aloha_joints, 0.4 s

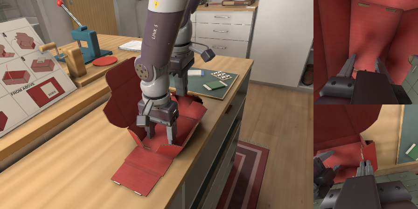R joints -16 42 15 91 -7 34 20, 452 -91 101, 0 -8 -100, 2 -100 8, 6. L joints -18 56 13 87 9 23 -80, 453 40 16, 1 -6 -100, -100 -1 -1, 59. Torso joints 726. Base. Camera 206 411 407, 48 -70 -53, -85 -52 -7
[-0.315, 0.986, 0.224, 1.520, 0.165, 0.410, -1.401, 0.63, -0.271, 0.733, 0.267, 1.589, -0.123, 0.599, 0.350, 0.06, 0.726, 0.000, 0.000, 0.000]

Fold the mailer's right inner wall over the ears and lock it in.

[-0.314, 0.997, 0.235, 1.518, 0.200, 0.386, -1.433, 0.64, -0.268, 0.740, 0.273, 1.587, -0.118, 0.578, 0.347, 0.00, 0.726, 0.000, 0.000, 0.000]
